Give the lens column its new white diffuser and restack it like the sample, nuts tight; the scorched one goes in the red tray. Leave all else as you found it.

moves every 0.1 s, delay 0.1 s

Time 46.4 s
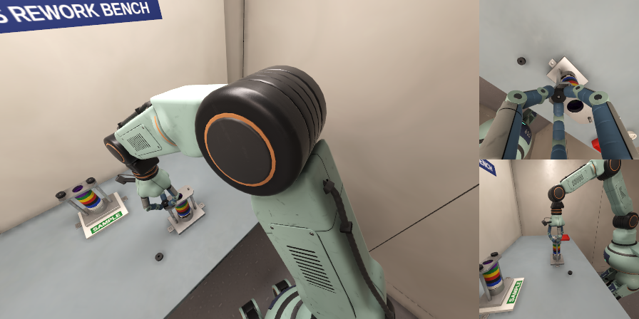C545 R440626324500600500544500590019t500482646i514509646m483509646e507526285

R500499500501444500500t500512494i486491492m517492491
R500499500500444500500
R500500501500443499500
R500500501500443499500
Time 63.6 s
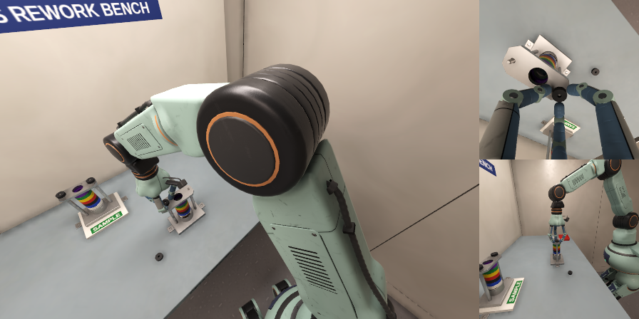C545 R440626324500600501430500429029t500478646i520511646m481512646e508525284

R500500500499559500500t500499500
R500500500500560501500
R500500500500560501500
R500500500499560500500
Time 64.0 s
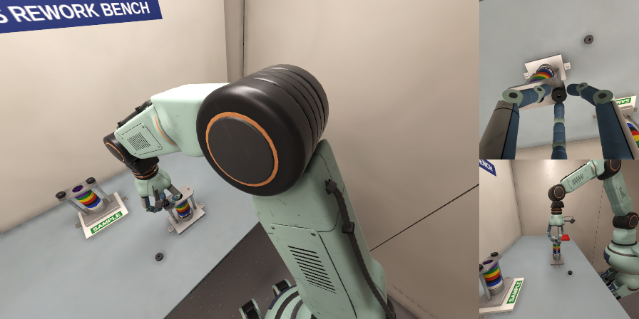C545 R440626324500600500402500522030t500477646i520511646m481512646e508525284

R500500500499560500500
R500500500500560500500
R500500500500559501500
R500500500500560501500
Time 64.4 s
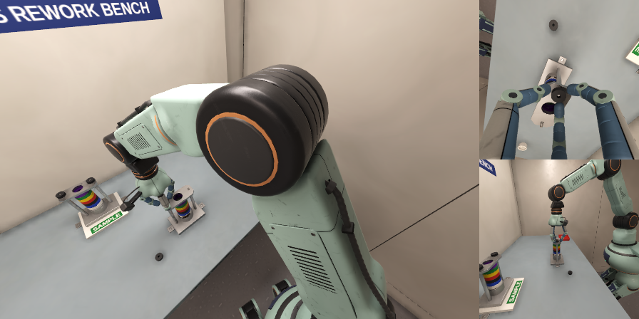C545 R440626324500600500447500585030t500477646i520511646m481512646e507526284

R500500500499559500500
R500500500499559500500
R500500500500560501500
R500500500500560501500
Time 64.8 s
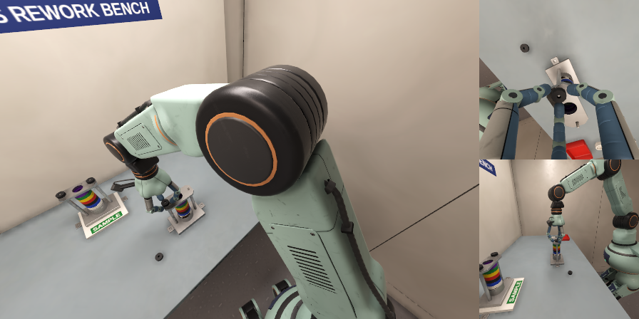C545 R440626324500600500544500590030t500477646i520511646m481512646e508525284

R500500500500559500500
R500500500499559500500
R500500500499559500500
R500500500500560500500
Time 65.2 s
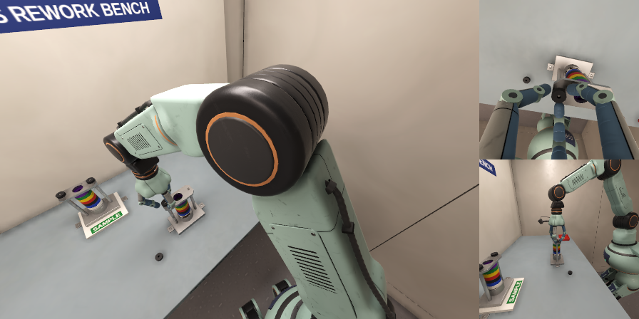C545 R440626324500600500597500523030t500477646i520511646m481512646e508526284

R500500500500546500500
R500500500500522500500
R500500500
hold
